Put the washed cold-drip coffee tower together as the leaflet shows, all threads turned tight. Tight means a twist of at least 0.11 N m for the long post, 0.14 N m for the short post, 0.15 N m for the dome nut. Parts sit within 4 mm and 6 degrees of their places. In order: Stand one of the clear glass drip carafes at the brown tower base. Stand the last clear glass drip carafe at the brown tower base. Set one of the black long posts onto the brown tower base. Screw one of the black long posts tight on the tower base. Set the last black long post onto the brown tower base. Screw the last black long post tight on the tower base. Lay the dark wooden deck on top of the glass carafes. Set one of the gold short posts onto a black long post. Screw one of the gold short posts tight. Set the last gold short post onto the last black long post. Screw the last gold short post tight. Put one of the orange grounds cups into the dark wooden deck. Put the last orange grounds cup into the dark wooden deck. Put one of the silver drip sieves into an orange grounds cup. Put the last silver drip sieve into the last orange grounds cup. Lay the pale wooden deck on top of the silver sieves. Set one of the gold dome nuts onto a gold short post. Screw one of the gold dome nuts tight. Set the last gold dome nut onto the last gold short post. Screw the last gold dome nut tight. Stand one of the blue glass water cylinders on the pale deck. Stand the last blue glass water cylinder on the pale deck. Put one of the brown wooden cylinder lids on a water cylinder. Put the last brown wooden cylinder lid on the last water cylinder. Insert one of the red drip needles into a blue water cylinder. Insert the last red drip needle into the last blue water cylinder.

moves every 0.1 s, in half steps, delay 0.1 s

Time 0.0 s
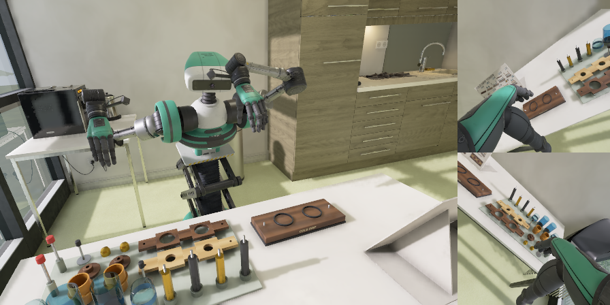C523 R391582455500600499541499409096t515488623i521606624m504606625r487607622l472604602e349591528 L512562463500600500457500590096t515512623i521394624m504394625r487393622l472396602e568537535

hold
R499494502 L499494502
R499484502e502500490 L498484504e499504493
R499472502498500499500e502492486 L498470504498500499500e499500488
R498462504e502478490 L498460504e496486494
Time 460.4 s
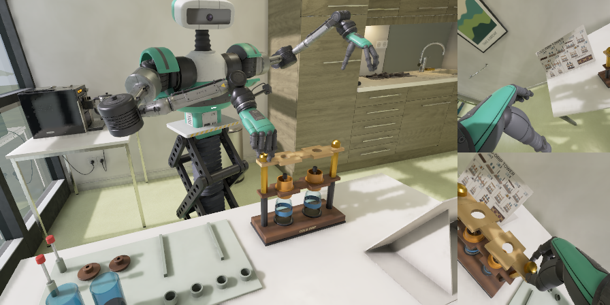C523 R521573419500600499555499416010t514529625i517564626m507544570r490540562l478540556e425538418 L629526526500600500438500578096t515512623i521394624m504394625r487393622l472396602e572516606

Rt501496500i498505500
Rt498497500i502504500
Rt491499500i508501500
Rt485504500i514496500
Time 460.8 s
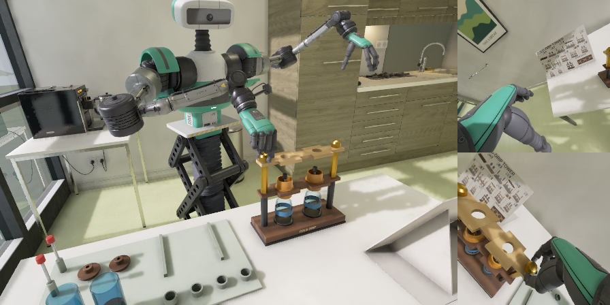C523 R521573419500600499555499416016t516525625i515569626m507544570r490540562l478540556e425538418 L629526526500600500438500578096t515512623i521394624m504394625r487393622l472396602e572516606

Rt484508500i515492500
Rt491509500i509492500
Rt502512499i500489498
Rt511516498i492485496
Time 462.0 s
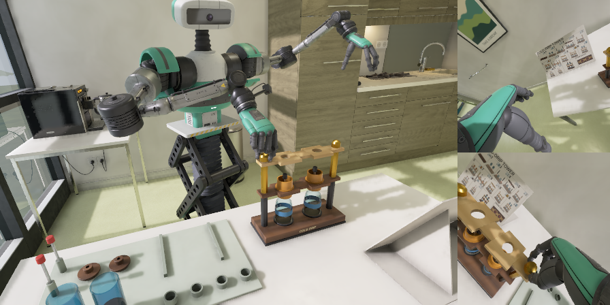C523 R521573419500600499555499416008t508530625i523563626m506544570r490540562l478540556e425538418 L629526526500600500438500578096t515512623i521394624m504394625r487393622l472396602e572516606

Rt511520493i497483494
hold
Rt502499499i497502500
Rt501496500i498505500
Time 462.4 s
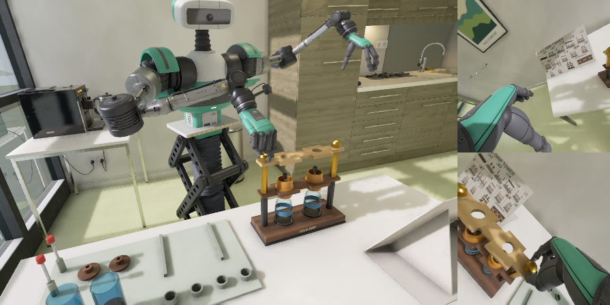C523 R521573419500600499555499416010t516529625i516564626m507544570r490540562l478540556e425538418 L629526526500600500438500578096t515512623i521394624m504394625r487393622l472396602e572516606

Rt499496500i500505500
Rt494498500i506503500
Rt487502500i512498500
Rt483506500i515494500
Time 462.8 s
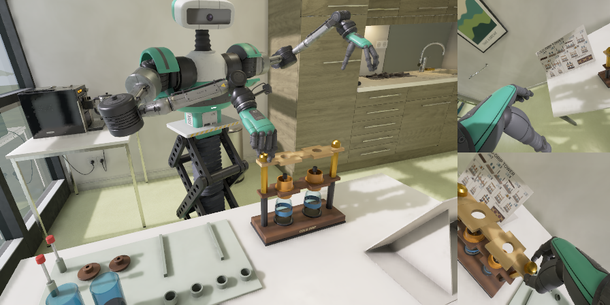C523 R521572419500600499555499416016t515525625i517569626m507544570r490540562l478540556e425538418 L629526526500600500438500578096t515512623i521394624m504394625r487393622l472396602e572516606

Rt487509500i511492500
Rt497511500i503490499
Rt508515499i495486497
Rt514517497i491483494
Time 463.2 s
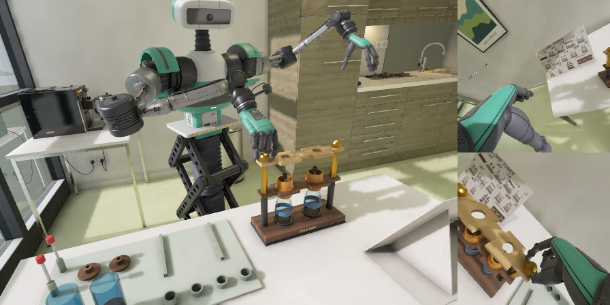C523 R521573419500600499555499416005t499533625i531561626m506544570r490540562l478540556e425538418 L629526526500600500438500578096t515512623i521394624m504394625r487393622l472396602e572516606

Rt516511498i492487495
hold
Rt515511498
Rt515514496i494486494
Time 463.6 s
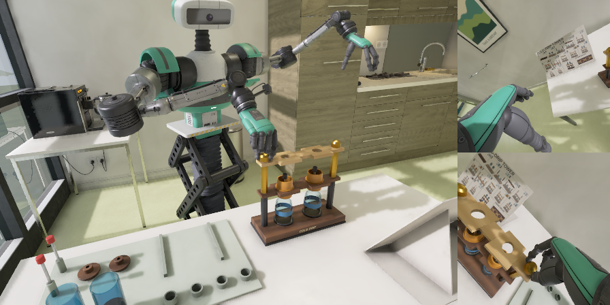C523 R521573419500600499555499416004t503533625i528560626m506544570r490540562l478540556e425538418 L629526526500600500438500578096t515512623i521394624m504394625r487393622l472396602e572516606

Rt515515495i493486493
Rt515516494i492485493
Rt514518494
Ri496483494
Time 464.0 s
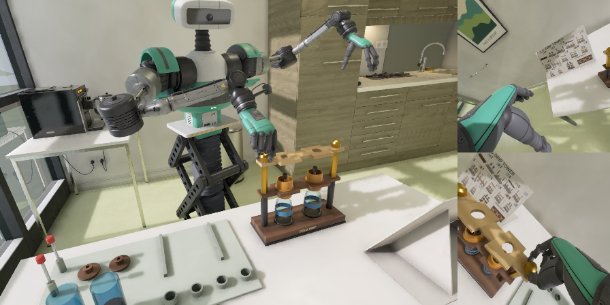C523 R521573419500600499555499416008t508530625i522563626m506544570r490540562l478540556e425538418 L629526526500600500438500578096t515512623i521394624m504394625r487393622l472396602e572516606

Rt510520493
Rt504500499i497501500
Rt502497499i498504500
Rt500496500i498505500
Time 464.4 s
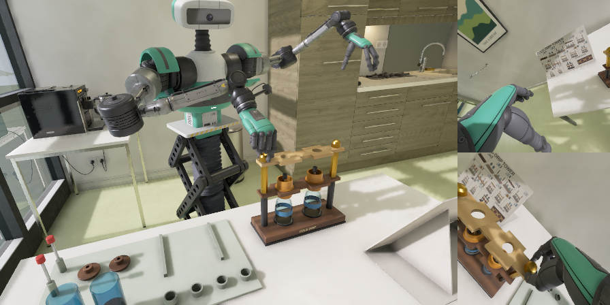C523 R521573419500600499555499416011t516528625i516565626m507544570r490540562l478540556e425538418 L629526526500600500438500578096t515512623i521394624m504394625r487393622l472396602e572516606

Rt496497500i503503500
Rt490500500i510500500
Rt485505500i515496500
Rt485508500i514493500
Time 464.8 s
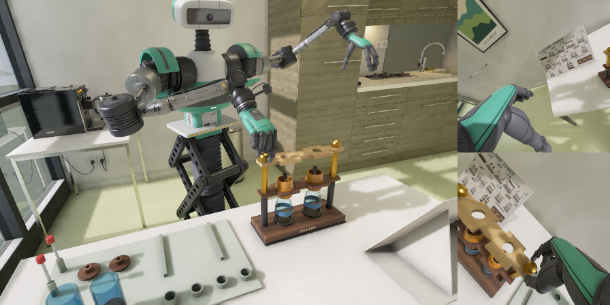C523 R521572419500600499555499416017t512525625i519569626m507544570r490540562l478540556e425538418 L629526526500600500438500578096t515512623i521394624m504394625r487393622l472396602e572516606

Rt493509499i507491499
Rt504513499i498488498
Rt512516498i492484495
Rt513516497i491484494
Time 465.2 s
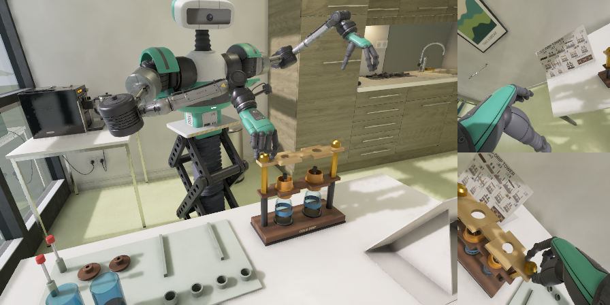C523 R521573419500600499555499416002t500534624i531559625m506544570r490540562l478540556e425538418 L629526526500600500438500578096t515512623i521394624m504394625r487393622l472396602e572516606

R500500500t515511499i492487496
Rt515511498i493487495
Rt516512497i493487494
Rt515514495i493486493
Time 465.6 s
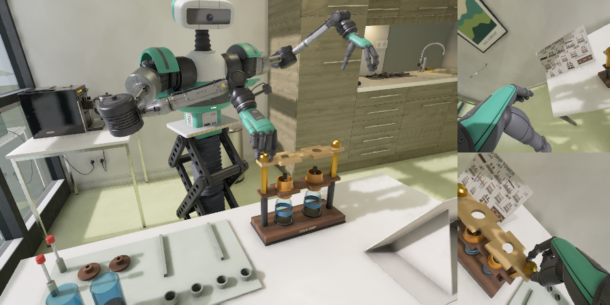C523 R521572419501600499555499416004t503533625i528560626m506544570r490540562l478540556e425538418 L629526526500600500438500578096t515512623i521394624m504394625r487393622l472396602e572516606

Rt515516494i493485493
Rt514517494i494484494
Rt513519494i495484494
hold
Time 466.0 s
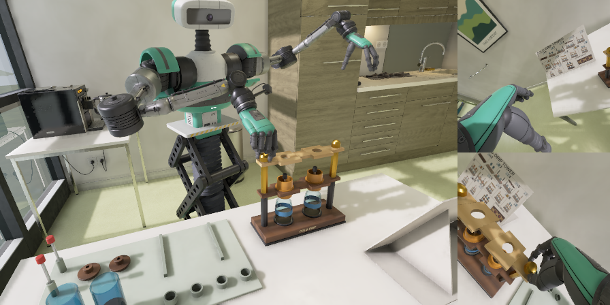C523 R521573419500600499555499416009t510529625i521563625m506544570r490540562l478540556e425538418 L629526526500600500438500578096t515512623i521394624m504394625r487393622l472396602e572516606

Rt509520493
Rt502498499i498503500
Rt501496499i498505500
Rt498496500i500505500
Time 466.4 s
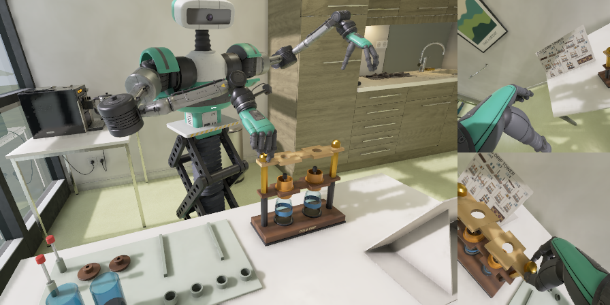C523 R521573419500600499555499416011t517528625i516565625m507544570r490540562l478540556e425538418 L629526526500600500438500578096t515512623i521394624m504394625r487393622l472396602e572516606

Rt492498500i506502500
Rt486503500i513498500
Rt483507500i515493500
Rt489509500i511492500
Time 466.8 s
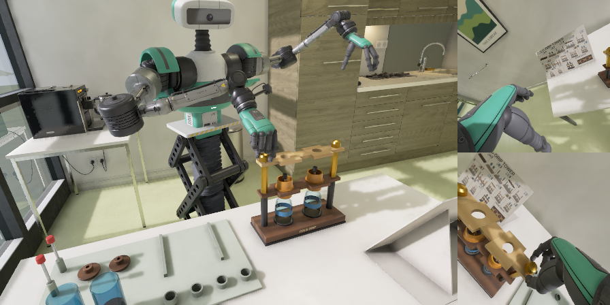C523 R521573419500600499555499416016t509525625i522569626m507544570r490540562l478540556e425538418 L629526526500600500438500578096t515512623i521394624m504394625r487393622l472396602e572516606

Rt499511500i501489499
Rt510515498i494485496
Rt514517497i491483494
Rt516511498i493487495
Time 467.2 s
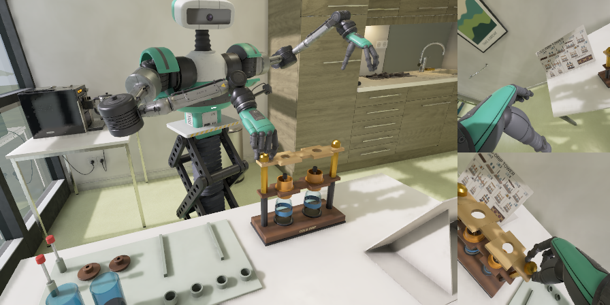C523 R521573419500600499555499416001t500535625i530559625m506544570r490540562l478540556e425538418 L629526526500600500438500578096t515512623i521394624m504394625r487393622l472396602e572516606

Ri492487495
Rt515511497
Rt515513496i492486494
Rt515515495
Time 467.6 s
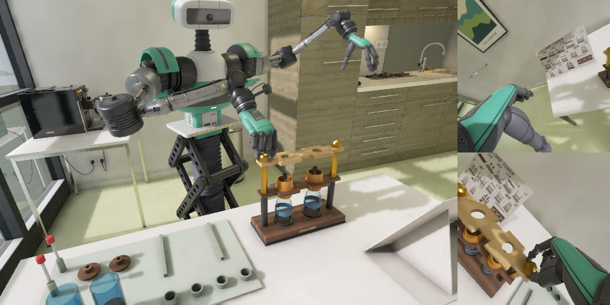C523 R521573419501600499555499416005t504532625i527560626m506544570r490540562l478540556e425538418 L629526525500600500438500578096t515512623i521394624m504394625r487393622l472396602e572516606

Rt515517494i494485493
Ri495484494
Rt512519493i495483493
Ri497482494
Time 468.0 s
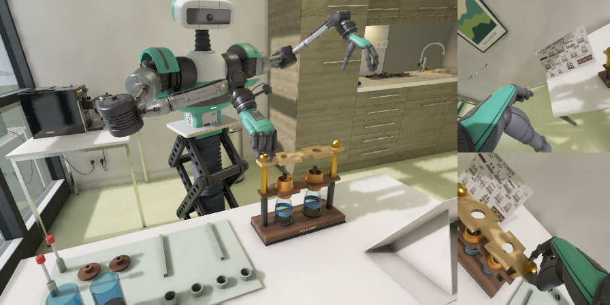C523 R521573419500600499555499416009t511529625i521564626m506544570r490540562l478540556e425538418 L629526526500600500438500578096t515512623i521394624m504394625r487393622l472396602e572516606

Rt504500500i497502500
Rt502497500i499505500
Rt500496500i500505500
Rt495497500i504503500
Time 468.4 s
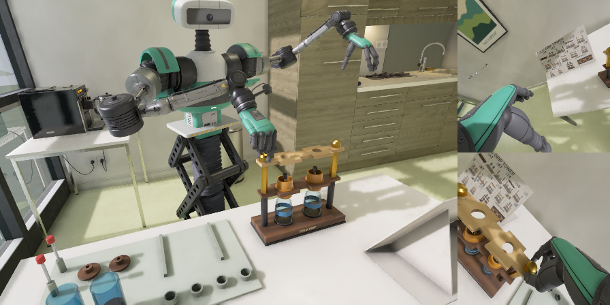C523 R521573419500600499555499416013t517527625i515567626m507544570r490540562l478540556e425538418 L629526526500600500438500578096t515512623i521394624m504394625r487393622l472396602e572516606

Rt488501500i511499500
Rt484506500i515495500
Rt485508499i513492499
Rt495510499i505491499
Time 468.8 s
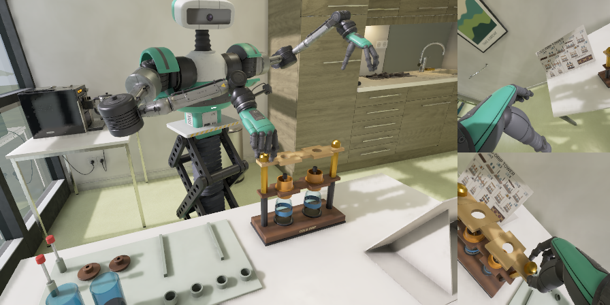C523 R521573419500600499555499416014t506526625i526568626m506544570r490540562l478540556e425538418 L629526526500600500438500578096t515512623i521394624m504394625r487393622l472396602e572516606

Rt506513499i496487497
Rt513516498i491483495
Rt516511499i492487496
hold
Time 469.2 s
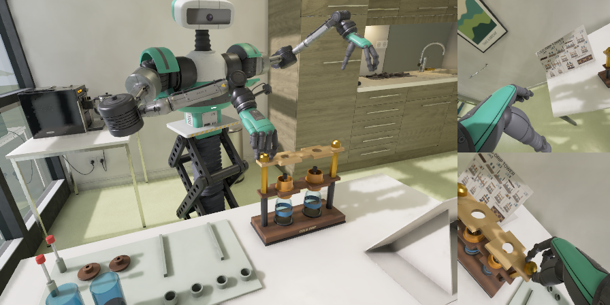C523 R521573419500600499555499416002t501535624i530559625m506544570r490540562l478540556e425538418 L629526526500600500438500578096t515512623i521394624m504394625r487393622l472396602e572516606

Rt515512498i493487495
Rt514513496i493486494
Rt515515495i493486493
Rt515516494i493485493
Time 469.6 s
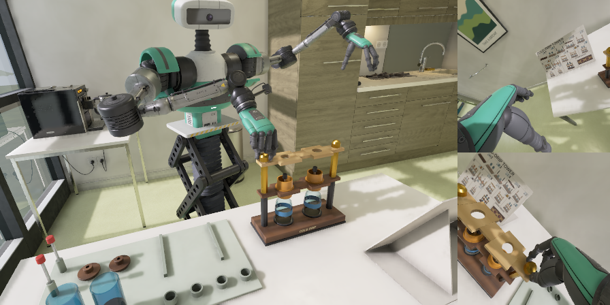C523 R521572419501600499555499416005t505532625i526561626m506544570r490540562l478540556e425538418 L629526526500600500438500578096t515512623i521394624m504394625r487393622l472396602e572516606

Rt514518494
Ri495483494
Rt510520493
Rt503500499i496501500
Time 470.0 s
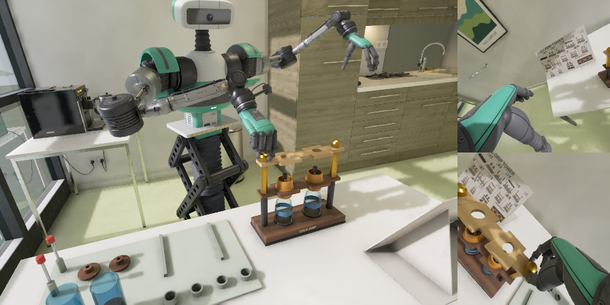C523 R521573419500600499555499416010t513529625i519564625m506544570r490540562l478540556e425538418 L629526526500600500438500578096t515512623i521394624m504394625r487393622l472396602e572516606

Rt501498499i499503500
Rt500496500i499505500
Rt497497500i502504500
Rt491499500i508501500
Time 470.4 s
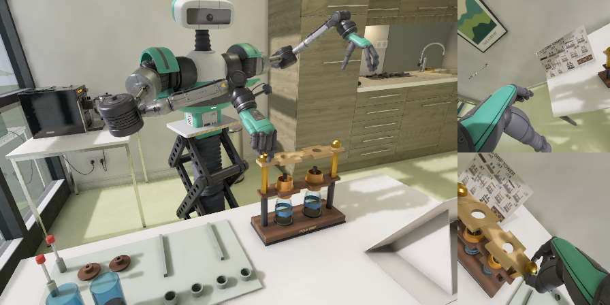C523 R521573419500600499555499416014t516526624i515568626m507544570r490540562l478540556e425538418 L629526526500600500438500578096t515512623i521394624m504394625r487393622l472396602e572516606

Rt485504500i514496500
Rt484508500i515492500
Rt491509500i509492500
Rt502512499i500489498
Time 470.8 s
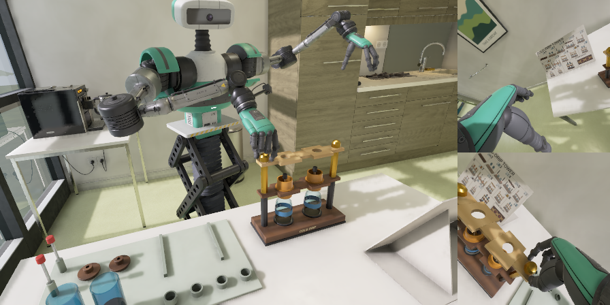C523 R521573419500600499555499416012t502528625i528566626m507544570r490540562l478540556e425538418 L629526526500600500438500578096t515512623i521394624m504394625r487393622l472396602e572516606

Rt511516498i492485496
Rt514517497i491483494
Rt516511499i493487496
Rt515511498i493487495
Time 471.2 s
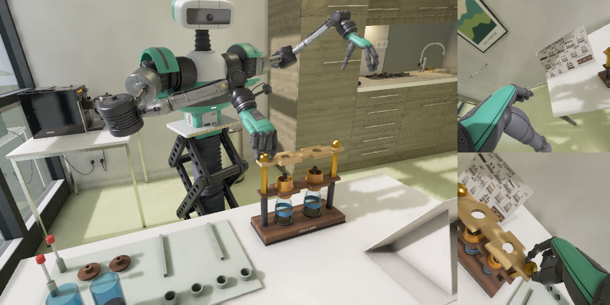C523 R521573419500600499555499416001t501535625i529559626m506544570r490540562l478540556e425538418 L629526526500600500438500578096t515512623i521394624m504394625r487393622l472396602e572516606

Rt516512497i493487494
Rt515514496i492486494
Rt515515494i493485493
Rt515517494
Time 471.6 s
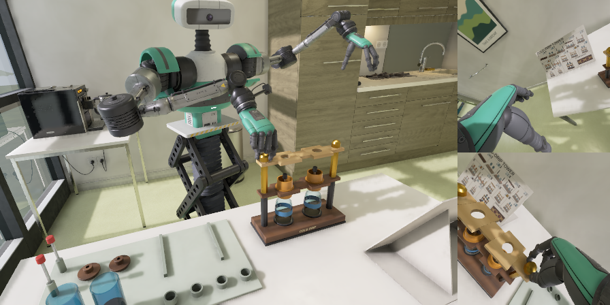C523 R521573419500600499555499416006t505532625i525562626m506544570r490540562l478540556e425538418 L629526525500600500438500578096t515512623i521394624m504394625r487393622l472396602e572516606

Rt513519493i496484493
Rt511520493i497483494
hold
Rt502499499i497502500
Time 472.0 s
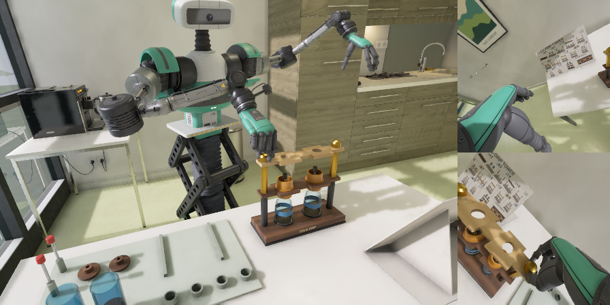C523 R521573419500600499555499416010t514529625i517564625m506544570r490540562l478540556e425538418 L629526526500600500438500578096t515512623i521394624m504394625r487393622l472396602e572516606

Rt501496500i499505500
Rt499496500i500505500
Rt494498500i506503500
Rt487502500i512498500
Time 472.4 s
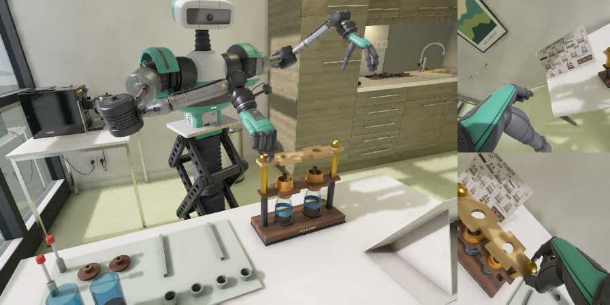C523 R521573419500600499555499416015t517526625i515569626m507544570r490540562l478540556e425538418 L629526526500600500438500578096t515512623i521394624m504394625r487393622l472396602e572516606

Rt483506500i515493500
Rt487509500i511491500
Rt497510500i503490499
Rt508514499i495487497
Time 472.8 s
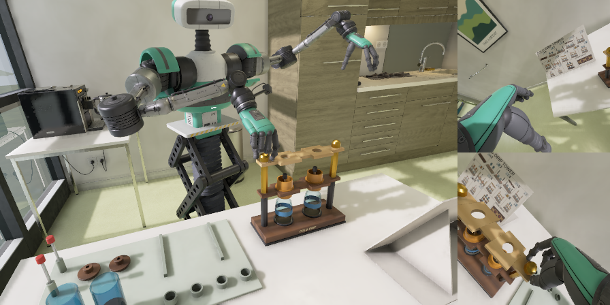C523 R521573419500600499555499416009t499530625i531564626m506544570r490540562l478540556e425538418 L629526526500600500438500578096t515512623i521394624m504394625r487393622l472396602e572516606

Rt514517497i491484494
Rt516511498i492487495
hold
Rt516512498
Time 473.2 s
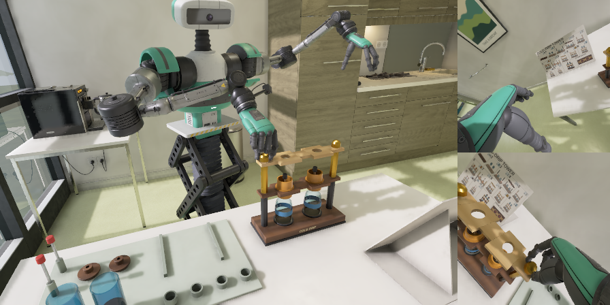C523 R521573419500600499555499416002t502535625i528560626m506544570r490540562l478540556e425538418 L629526526500600500438500578096t515512623i521394624m504394625r487393622l472396602e572516606

Rt515514496i494486494
Rt515515495i493486494
Rt515516494i493485493
Rt514518493i494484493
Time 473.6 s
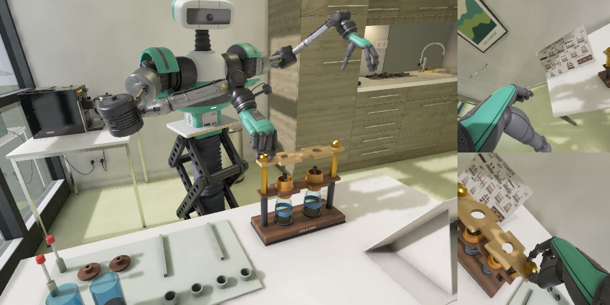C523 R521573419500600499555499416007t507531625i525562626m506544570r490540562l478540556e425538418 L629526526500600500438500578096t515512623i521394624m504394625r487393622l472396602e572516606

Ri496483493
Ri497482494
Rt502500500i496501500
Rt501497499i498504500
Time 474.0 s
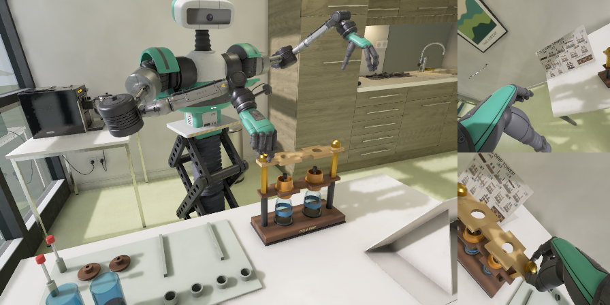C523 R521573419500600499555499416010t516529625i517564625m507544570r490540562l478540556e425538418 L629526525500600500438500578096t515512623i521394624m504394625r487393622l472396602e572516606

Rt500496500i500505500
Rt496497500i503503500
Rt489500500i509500500
Rt484505500i514495500
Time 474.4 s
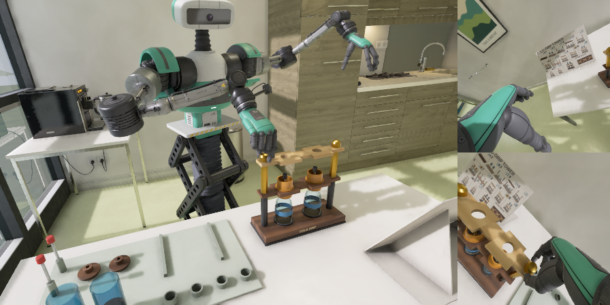C523 R521573419500600499555499416016t516525625i516569626m507544570r490540562l478540556e425538418 L629526526500600500438500578096t515512623i521394624m504394625r487393622l472396602e572516606

Rt485508500i514493500
Rt493510499i507492499
Rt504513499i498488498
Rt512516498i492484496
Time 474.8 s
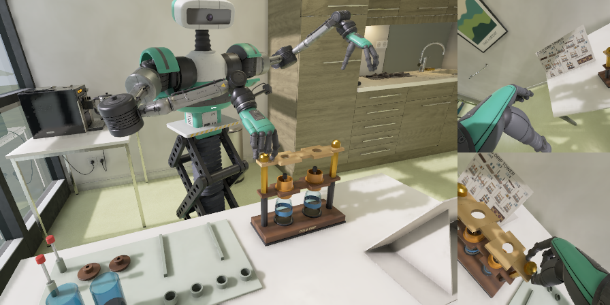C523 R521573419500600499555499416007t499531625i531563626m506544570r490540562l478540556e425538418 L629526526500600500438500578096t515512623i521394624m504394625r487393622l472396602e572516606

Rt514516497i492483494
Rt516511498i493487495
hold
Rt516512497i492487494
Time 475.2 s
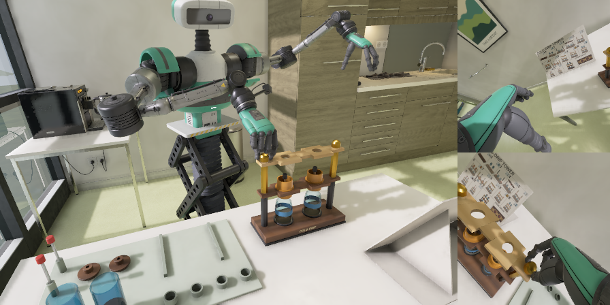C523 R521573419500600499555499416001t502535624i530559625m506544570r490540562l478540556e425538418 L629526526500600500438500578096t515512623i521394624m504394625r487393622l472396602e572516606

Rt515514496i492486494
Rt515515495i492486493
Rt515517494
Ri496483494
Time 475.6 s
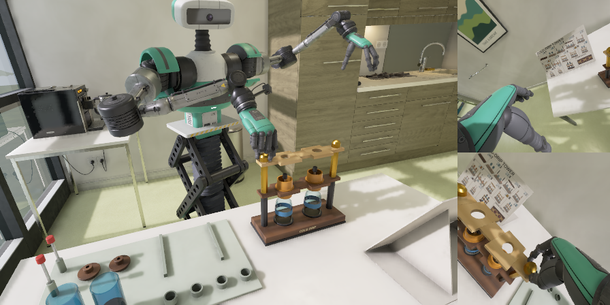C523 R521573419500600499555499416008t507530625i523563626m506544570r490540562l478540556e425538418 L629526526500600500438500578096t515512623i521394624m504394625r487393622l472396602e572516606

Rt512520493i498483494
hold
Rt503498500i497503500
Rt501495500i497505500
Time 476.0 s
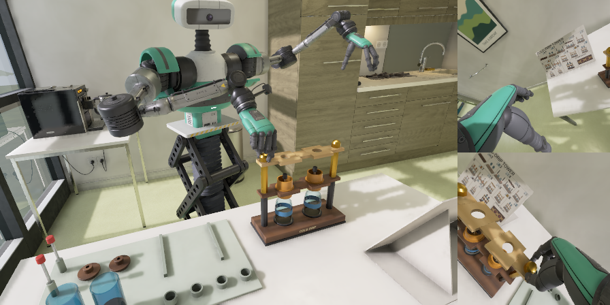C523 R521573419500600499555499416010t516529625i517565626m507544570r490540562l478540556e425538418 L629526526500600500438500578096t515512623i521394624m504394625r487393622l472396602e572516606

Rt499496500i500505500
Rt493498500i507502500
Rt486503500i513497500
Rt483507500i515493500
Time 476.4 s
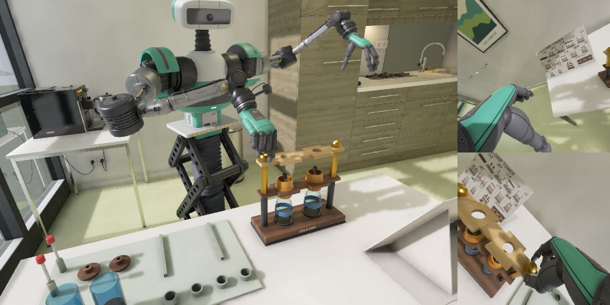C523 R521573419500600499555499416017t515525625i517570626m507544570r490540562l478540556e425538418 L629526526500600500438500578096t515512623i521394624m504394625r487393622l472396602e572516606

Rt489509499i510492499
Rt500512499i502490499
Rt510515498i494485496
Rt514517497i491483494
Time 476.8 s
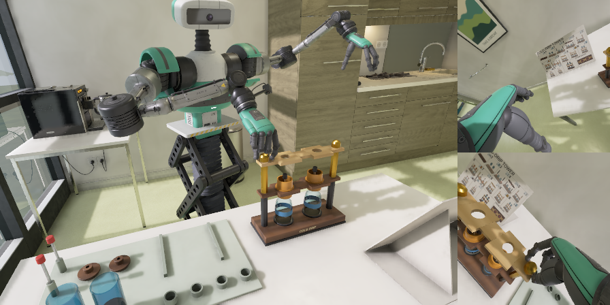C523 R521573419500600499555499416004t499534625i531561625m506544570r490540562l478540556e425538418 L629526526500600500438500578096t515512623i521394624m504394625r487393622l472396602e572516606

Rt515511499i492487496
Rt515511498i492487495
Rt515511497
Rt515513496i493486494
